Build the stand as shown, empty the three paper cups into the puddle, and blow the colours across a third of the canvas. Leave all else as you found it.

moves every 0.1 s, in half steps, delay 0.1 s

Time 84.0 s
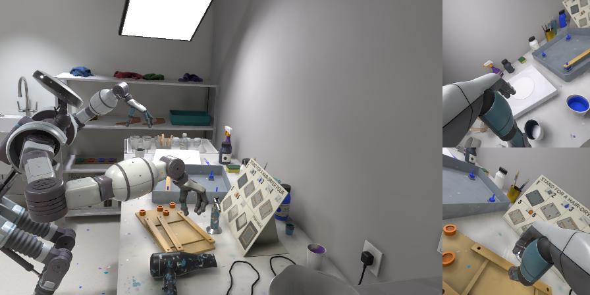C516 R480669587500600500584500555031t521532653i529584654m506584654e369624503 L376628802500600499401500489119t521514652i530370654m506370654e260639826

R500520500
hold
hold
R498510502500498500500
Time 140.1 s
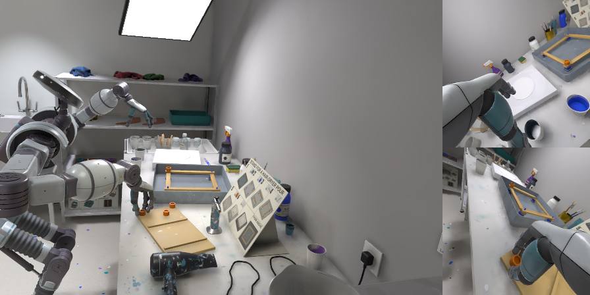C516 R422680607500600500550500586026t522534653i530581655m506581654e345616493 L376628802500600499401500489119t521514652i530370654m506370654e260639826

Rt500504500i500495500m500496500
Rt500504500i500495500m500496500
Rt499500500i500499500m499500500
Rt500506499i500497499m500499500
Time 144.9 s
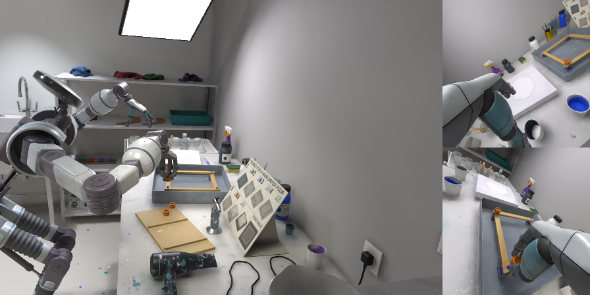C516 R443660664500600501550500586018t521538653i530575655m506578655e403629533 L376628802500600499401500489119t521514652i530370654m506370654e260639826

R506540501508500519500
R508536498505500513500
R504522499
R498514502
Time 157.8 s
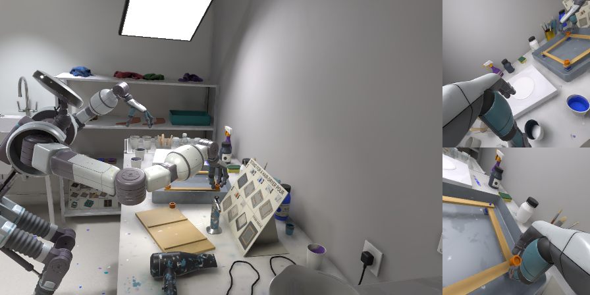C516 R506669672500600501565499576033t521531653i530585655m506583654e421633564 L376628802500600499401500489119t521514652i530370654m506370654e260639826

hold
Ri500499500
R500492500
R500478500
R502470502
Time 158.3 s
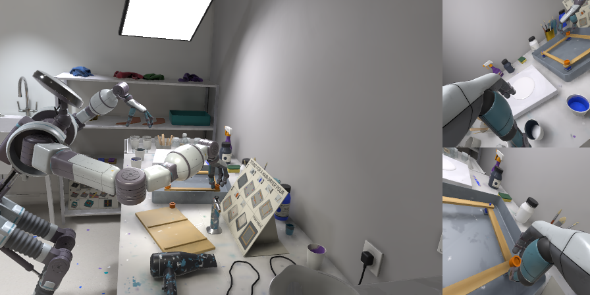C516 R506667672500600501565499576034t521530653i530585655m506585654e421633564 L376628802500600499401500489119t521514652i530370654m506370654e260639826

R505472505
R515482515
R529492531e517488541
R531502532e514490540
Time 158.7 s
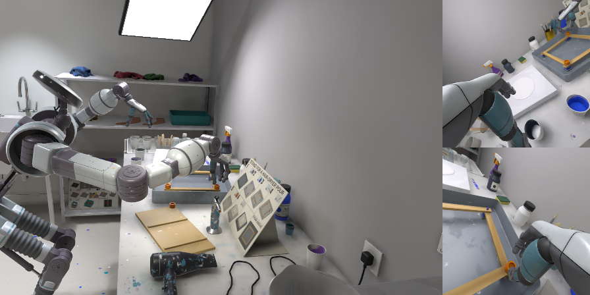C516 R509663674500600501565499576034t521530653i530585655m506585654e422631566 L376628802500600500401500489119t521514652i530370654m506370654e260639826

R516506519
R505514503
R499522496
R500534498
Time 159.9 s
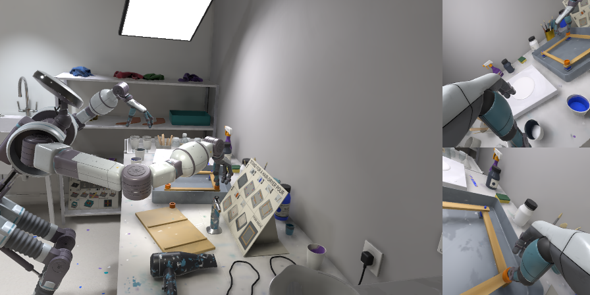C516 R512667678499600500565501576034t522530653i530585655m506585654e424632572 L376628802500600499401500489119t521514652i530370654m506370654e260639826

R498482498t500501500
Rt499500499
hold
hold
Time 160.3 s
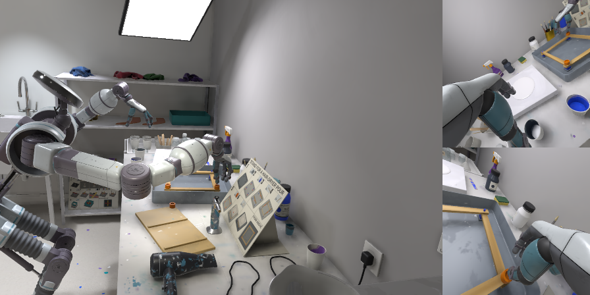C516 R512664677500600501565499576034t522531653i530585655m506585654e424631572 L376628802500600499401500489119t521514652i530370654m506370654e260639826

hold
R500474500e502482502
R495456495e501472496
R468462474e488482462
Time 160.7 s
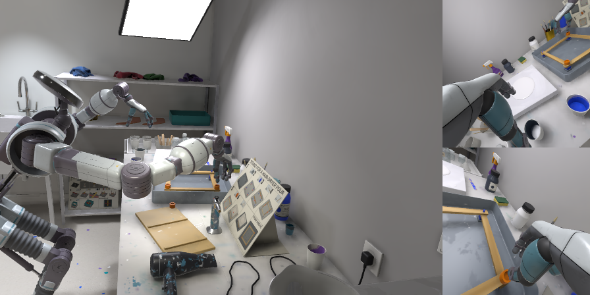C516 R512660677500600501565499576034t522531653i530585655m506585654e424630572 L376628802500600499401500489119t521514652i530370654m506370654e260639826

R437488452e475502430
R423500436e462506408
R421506433e458504409
R419508435
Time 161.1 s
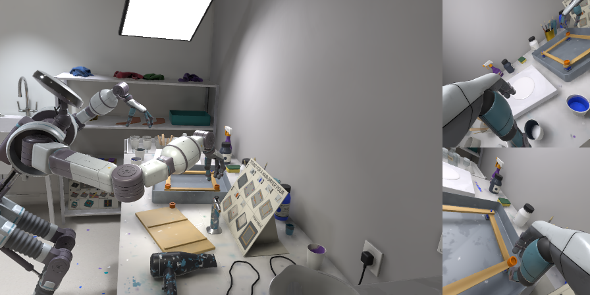C516 R497657665501600501565499576034t522531653i530585655m506585654e417628554 L376628802500600499401500489119t521514652i530370654m506370654e261639826

R417508436498500502500
R419508435
R419510435e444496420
R419510435
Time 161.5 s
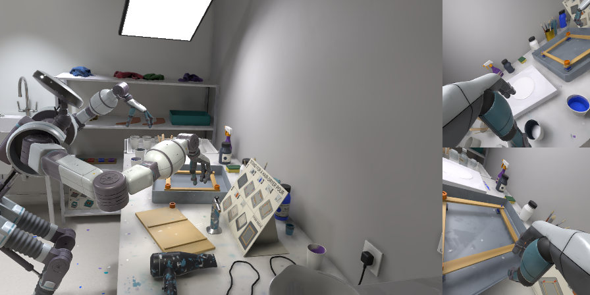C516 R479659652501600500565499576034t522530653i530585655m506585654e406629536 L376628802500600499401500489119t521514652i530370654m506370654e261639826

R419508433498500500500
R419508433
R419512437
R429530443
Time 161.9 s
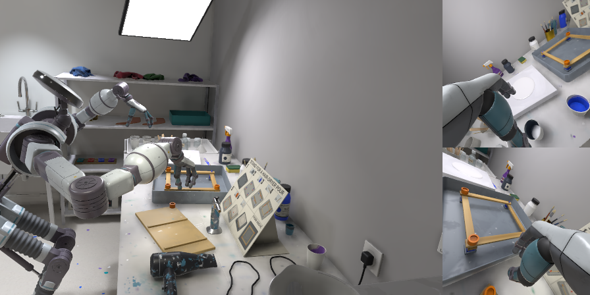C516 R462661638502600500565499576034t522530653i530585655m506585654e391628520 L376628802500600499401500489119t521514652i530370654m506370654e261639826

R441552451e438494448
R463562469
R485554489
R498534498
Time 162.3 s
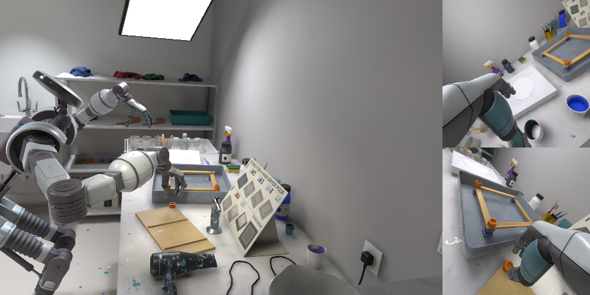C516 R453672631501600500565499576034t522530653i530585655m506585654e382628512 L376628802500600499401500489119t521514652i530370654m506370654e260639826

hold
hold
hold
hold
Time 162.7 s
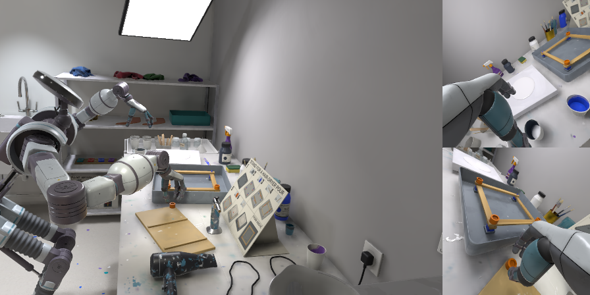C516 R453674631501600500565500576034t522530653i530585655m506585654e382629512 L376628802500600499401500489119t521514652i530370654m506370654e260639826

R502512500
R500522500500498502500
R500530500
R500528500
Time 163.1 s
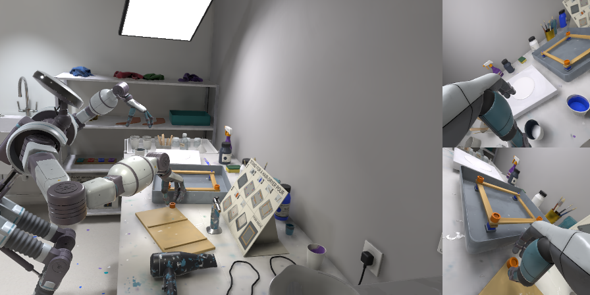C516 R454678631500600500564500577034t522530653i530585655m506585654e381630512 L376628802500600499401500489119t521514652i530370654m506370654e260639826

R500518500
R500506500
hold
hold
Rt500502500i500496500m500497500
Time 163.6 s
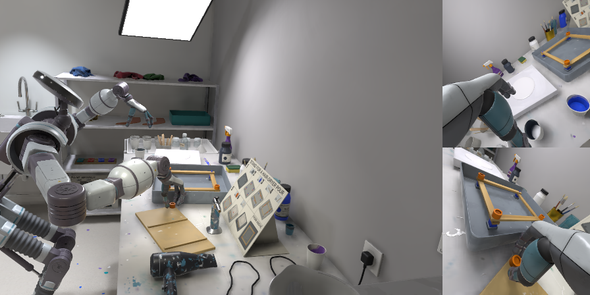C516 R453680631500600500564500577034t522530653i530585655m506585654e381630512 L376628802500600499401500489119t521514652i530370654m506370654e260639826

Rt500504500i500494500m500495500
hold
Rt500503500i500494499m500495500
Rt500503500i500494499m500495500
Ri500495500m500495500
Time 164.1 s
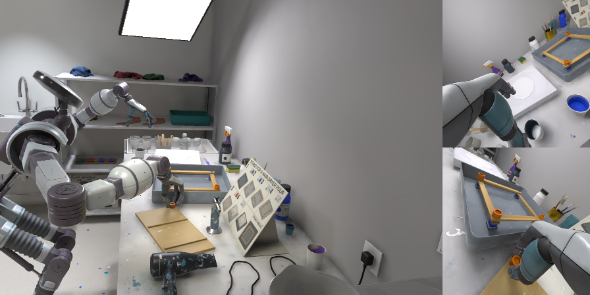C516 R454680631500600500564500577025t522534653i530579655m506580654e381630512 L376628802500600499401500489119t521514652i530370654m506370654e260639826

Rt499499500i500501500m500495500
Rm500495500
Rt500503499i500497499m500500499
Rt501510498i499493499m500500499
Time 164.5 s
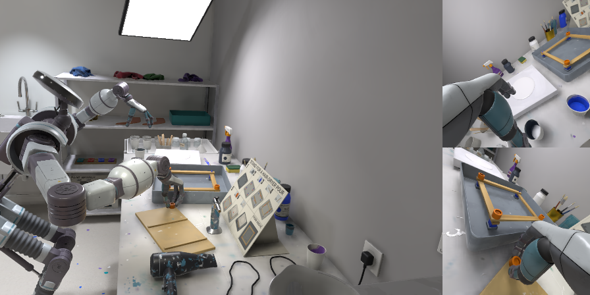C516 R454680631500600500564500577022t521533653i530577654m506574655e381630512 L376628802500600499401500489119t521514652i530370654m506370654e260639826

hold
Rt500507499i500496499m500498499
R500486500t500508498i500495498
R500462500t500509498i500494498m500497499
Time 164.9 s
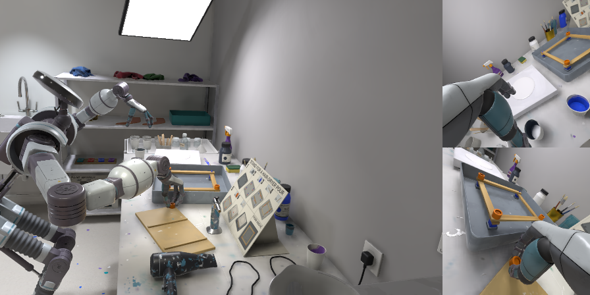C516 R453680631500600500564500577019t522536653i530575655m505576654e381630512 L376628802500600499401500489119t521514652i530370654m506370654e260639826

R504436511t501509498
R510418529t501510498i500493498m501496499e534482526
R523424552e556486545
R533450579e575498566
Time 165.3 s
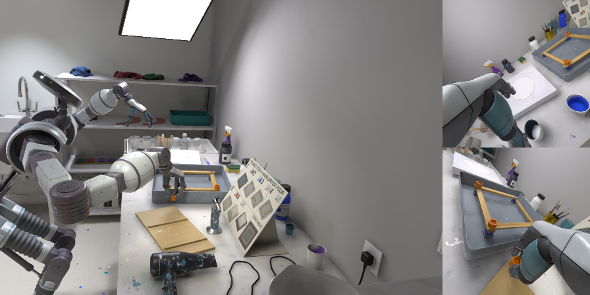C516 R455665635500600500564500577019t521536653i530575654m506575654e388627517 L376628802500600500401500489119t521514652i530370654m506370654e260639826

R540478596t501511498i499492498e582506579
R546490601t501512497
R544492601t502513497
R542492602i500491497m500495498
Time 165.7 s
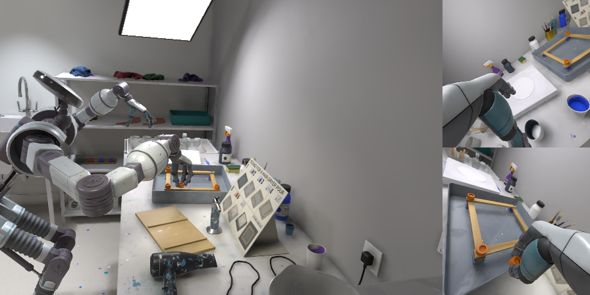C516 R463660652499600500564501577019t521536653i530575655m506575654e401628530 L376628802500600500401500489119t521514652i530370654m506370654e260639826

R544492601
R544494601e556498592
R543494599e550492592
R543494599e547494596
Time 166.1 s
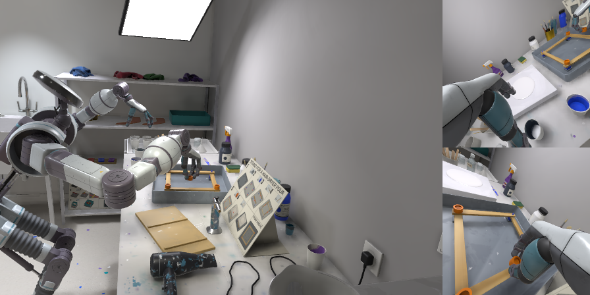C516 R473658677499600500564501577018t522536653i531574655m506575654e418629556 L376628802500600500401500489119t521514652i530370654m506370654e260639826

R544494601e541498598
R544494601e538494602
R546494601e532490602
R543494599
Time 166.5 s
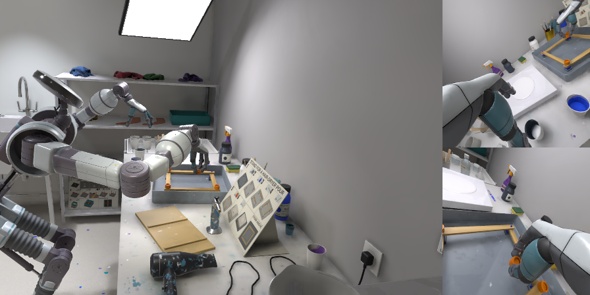C516 R483657699499600499564501577018t522536653i531574655m506575654e426627578 L376628802500600500401500489119t521514652i530370654m506370654e260639826

R543492599
R544494601
R546496601
R546496601e505482613
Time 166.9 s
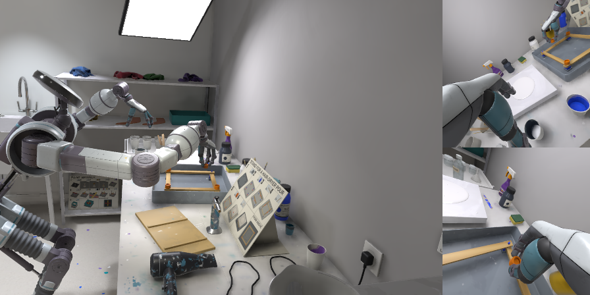C516 R492655720499600499564501577018t522536653i531574655m506575654e430625602 L376628802500600500401500489119t521514652i530370654m506370654e260639826

R538506582e501486594
R523524550502500498500
R510532520
R505520503
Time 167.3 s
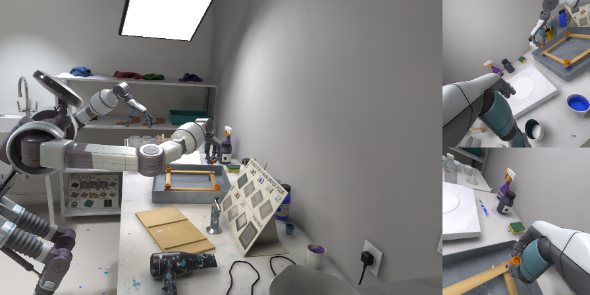C516 R498658735499600499564501577018t522536653i531574655m506575654e430625617 L376628802500600499401500489119t521514652i530370654m506370654e260639826

hold
hold
hold
R502520502
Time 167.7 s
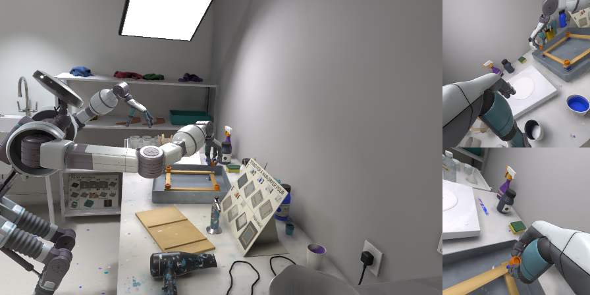C516 R499660735500600500564500577018t522536653i531574655m506575654e430625616 L376628802500600499401500489119t521514652i530370654m506370654e260639826

R502538502502500500500
R502538500
R502522500
R500512500
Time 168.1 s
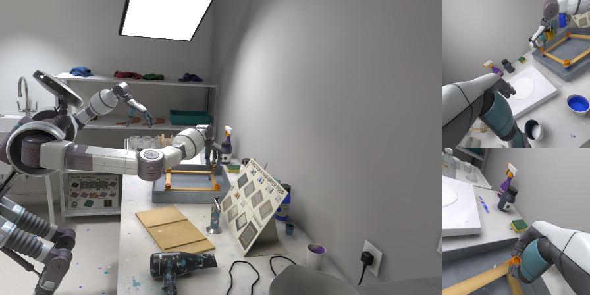C516 R499665736500600501564500577018t522536653i531574655m506575654e430629616 L376628802500600499401500489119t521514652i530370654m506370654e260639826

R498512500
R498514500
R500514500
hold
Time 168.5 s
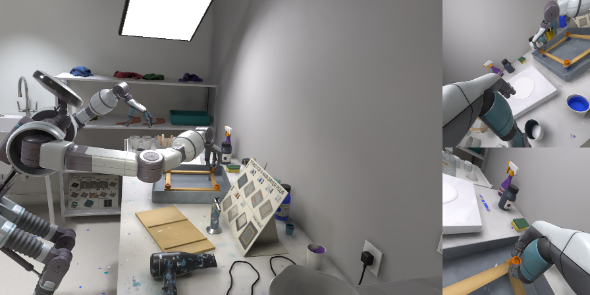C516 R499669736500600501564500577018t522536653i531574655m506575654e429631616 L376628802500600499401500489119t521514652i530370654m506370654e260639826

R500502500
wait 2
Rt501510498i499493498m500497499
Rt500503499i500498499m500499499
Rt500499500i500501500m500501500
hold
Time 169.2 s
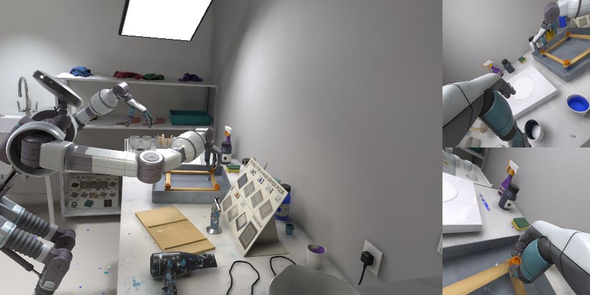C516 R499669736500600501564500577021t522534653i531576655m506576654e429631616 L376628802500600499401500489119t521514652i530370654m506370654e260639826

Ri500501500m500501500
Rt500499500i500501500m500501500
Rt500497500i500503500m500503500
Rt500493500i500509500m500510500
Rt500494500m500508500
Rt500498500i499506500
Rt500501500
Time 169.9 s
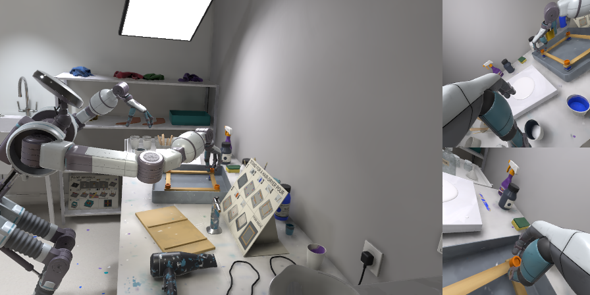C516 R499669736500600501564500577034t522529653i531583655m506584654e429631616 L376628802500600499401500489119t521514652i530370654m506370654e261639826

Rt500503500
R500498500t500502500
R500486500
R500472500e502480502
R503470504e501478506
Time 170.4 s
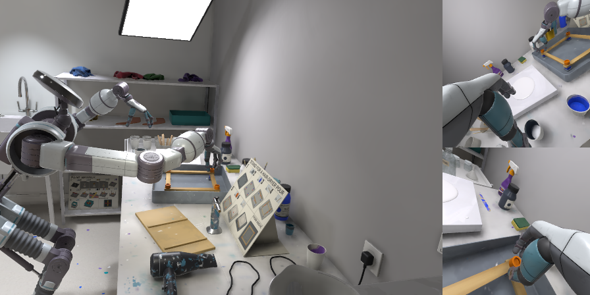C516 R499667736500600501564499577034t522531653i530585655m506585654e430629616 L376628802500600499401500489119t521514652i530370654m506370654e261639826

R508476509e501482516
R521488522
R531498530
R523504524
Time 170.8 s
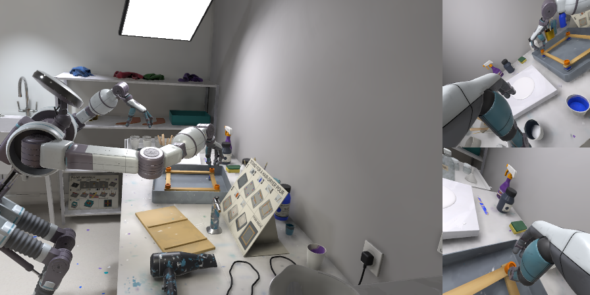C516 R501663738500600501564500577034t522531653i530585655m506585654e429627619 L376628802500600500401500489119t521514652i530370654m506370654e260639826

R510510508500500500500
R502518500
R502528498
R500538498
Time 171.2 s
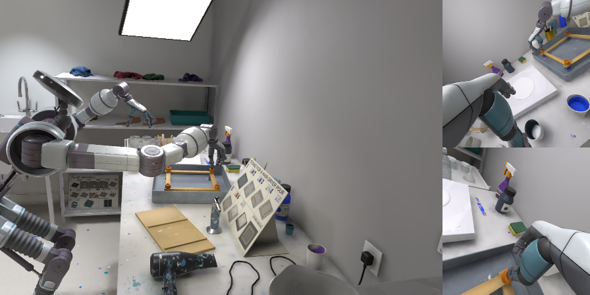C516 R504665741499600501564500577034t522531653i530585655m506585654e429627625 L376628802500600499401500489119t521514652i530370654m506370654e260639826

R500542500
R502544500
R504540501
R506522501t500497501
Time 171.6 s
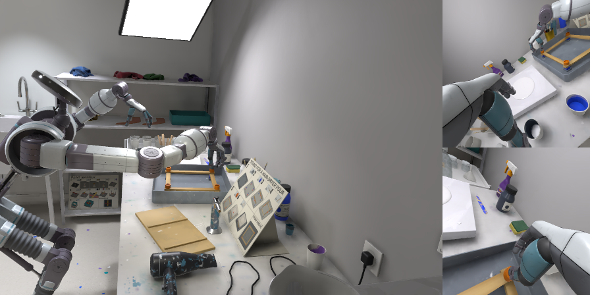C516 R503667740499600500564501577032t521533652i530585655m506585654e428629625 L375628801501600500401501489119t521514652i530370654m506370654e260639826

R504504501e502494489
R504488501t500497501
R502474500t500498501
R498476498t500500501
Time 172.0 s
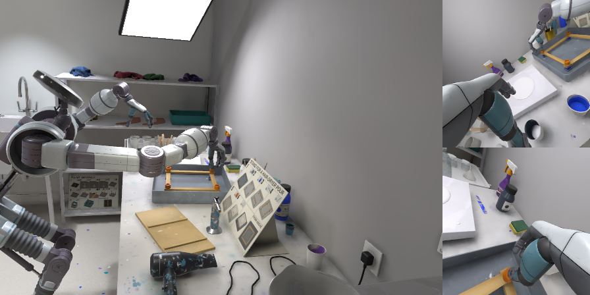C516 R504667741499600500564501577035t521530653i530585655m506585654e429627625 L376628802500600499401500489119t521514652i530370654m506370654e261639826

Rt500501500
hold
hold
R502500502
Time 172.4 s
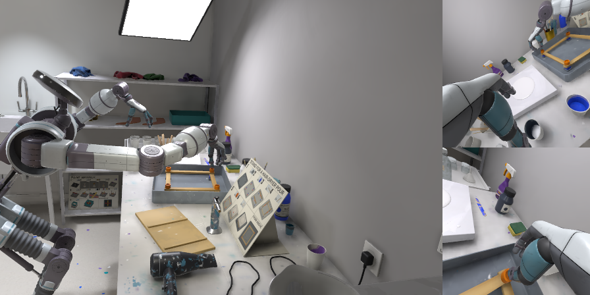C516 R504664741499600501564500577034t521531654i530585655m506585654e429627624 L376628802500600499401500489119t521514652i530370654m506370654e260639826

hold
R496486501t500497500i500503500m500503500
R488466501t500493500i500507500m500507500
R464460503500498500500t500490500i500510500m500510500
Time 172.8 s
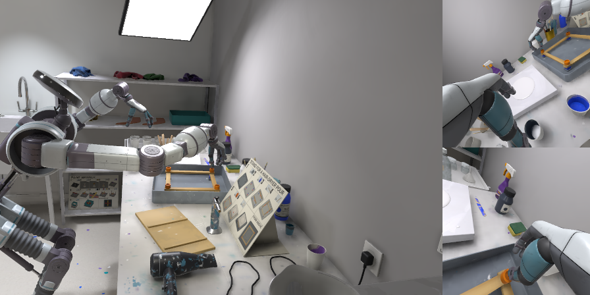C516 R504663741499600501564500577035t521530653i530586655m506585654e429626625 L376628802500600499401500489119t521514652i530370654m506370654e260639826

R428472509500492500500t500489500i500511500m500511500e503494467
R404490512500488500500t500489500i500511500m500511500e504502462
R397502513500488500500t500489500i500511500m500511500e503508465
R393508514500488500500t500488500i500511500m500511500e502510471
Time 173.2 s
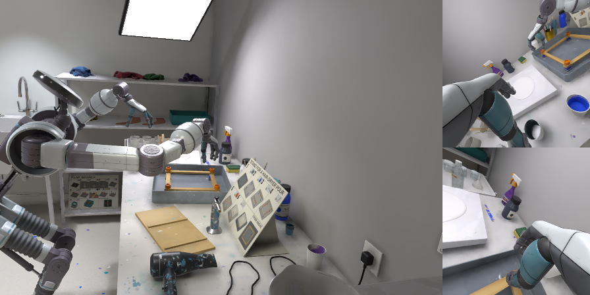C516 R491657742500600501560499580060t521518654i530598655m506598654e430624619 L376628802500600499401500489119t521514652i530370654m506370654e260639826

R391510515498488502500t500488500i500511500m500511500e501510477
R391506515498488502500t500491500i500509500m500509500e501508485
R393506514498488502500i500505500e500510490
R393506514500486502500e499510496
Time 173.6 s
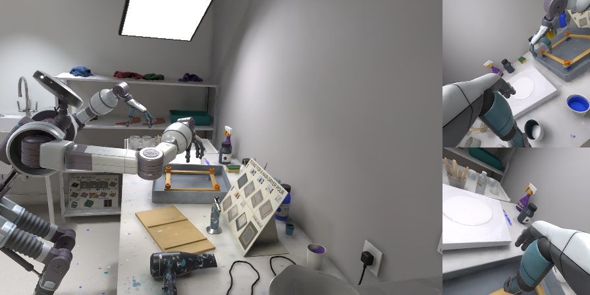C516 R468658746501600501553499585087t521505654i530612655m505611654e430627613 L376628802500600499401500489119t521514652i530370654m506370654e261639826

R391508515500486502500e500508498
R393506514498488502500
R393508514498488502500
R393506514498488500500
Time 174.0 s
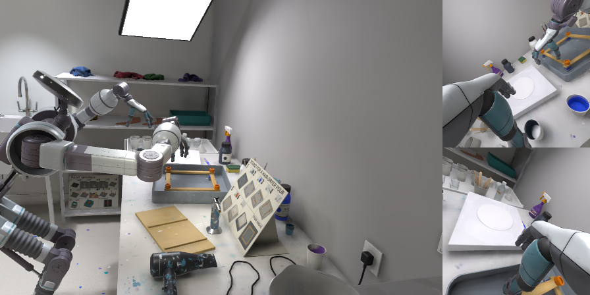C516 R445660748501600501545499589091t521502654i530613655m505614654e430628612 L376628802500600499401500489119t521514652i530370654m506370654e261639826

R393508514500488500500e499500515
R393506514500488502500
R393506514498488502500
R393506514498488500500
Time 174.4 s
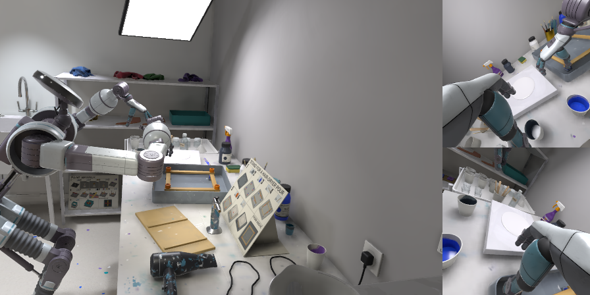C516 R418661752501600501536499593091t521502654i530613655m505614654e429630617 L376628802500600499401500489119t521514652i530370654m506370654e260639826

R393506514500488500500e497500533
R393506514500488502500e496498538
R395506514498488502500
R407508513498490500500
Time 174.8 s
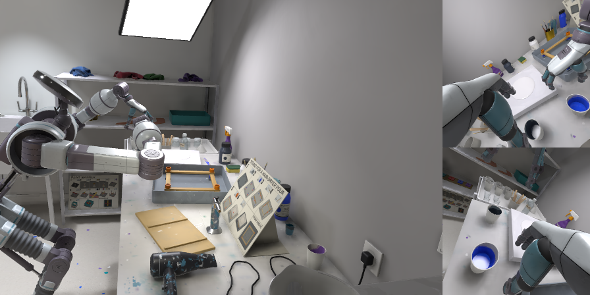C516 R395662755501600500528499596091t521502654i530613655m505614654e428630626 L376628802500600499401500489119t521514652i530370654m506370654e260639826

R429512511500492500500
R456510505
R484506501
hold
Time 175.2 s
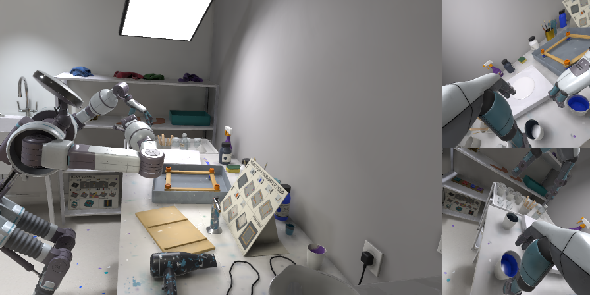C516 R382664757501600500524500597091t521502654i530613655m505614654e427631631 L376628802500600499401500489119t521514652i530370654m506370654e260639826

hold
hold
R500510500t500502500i500497500m500496500
R500524500500498502500t500503500i500496500m500495500
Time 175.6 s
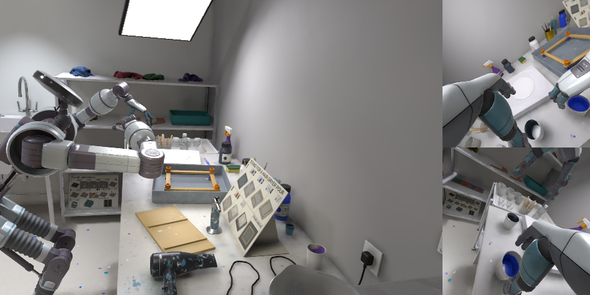C516 R382665757501600500523500597091t521502654i530613655m505614654e427632631 L376628802500600499401500489119t521514652i530370654m506370654e261639826

R500542500i500496500m500495500e498522492
R500548500t500503500i500496500m500496500
R500532500t500503500m500498500
Rt500503500
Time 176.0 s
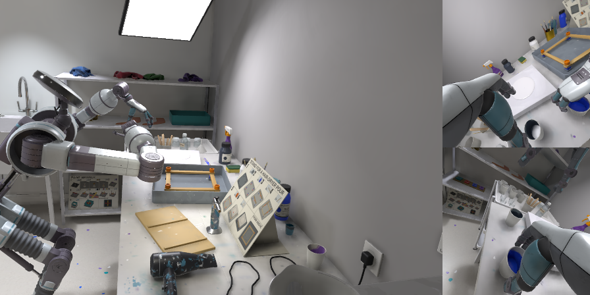C516 R382673757500600500523500597082t521505654i530608655m506608654e427636629 L376628802500600499401500489119t521514652i530370654m506370654e261639826

Rt500501500m500499500
Rt500505500i500496500m500497500
Rt500501500i500498500m500498500
Rt500504500i500496500m500495500
Rt500503500i500495500m500495500
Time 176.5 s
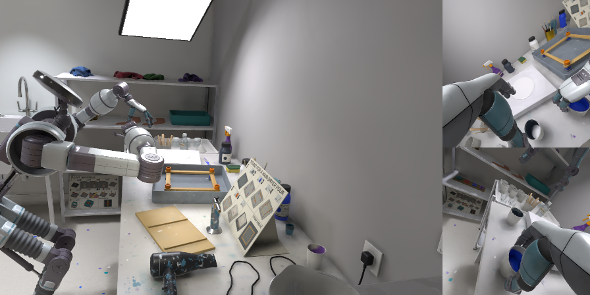C516 R382674757500600500523500597075t521509654i530605655m506605654e427637629 L376628802500600499401500489119t521514652i530370654m506370654e261639826

Rm500495500
Rt500503500i500495500m500495500
Rt500504500i500495500m500495500
Ri500495500m500495500
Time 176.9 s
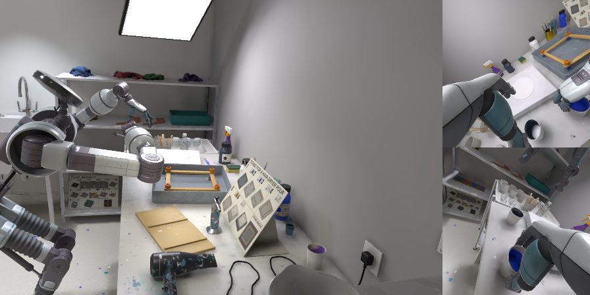C516 R382674757500600500523500597067t521512654i530600655m506600655e427637629 L376628802500600499401500489119t521514652i530370654m506370654e261639826

Rt500504500i500495500m500495500
Rt500504500i500495500m500495500
Rt500499500i500499500m500499500
Rt500503500i500498500
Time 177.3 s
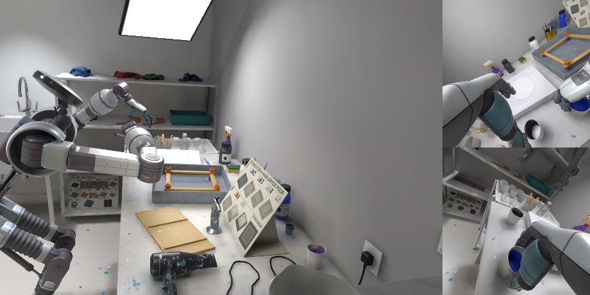C516 R382674757500600500523500597059t521515654i530594655m506594655e427637629 L376628802500600499401500489119t521514652i530370654m506370654e261639826

Rt500505499
R500496498t500507499i500497499m500498499
R503478493i500496499m500497499
R507460482i500495499
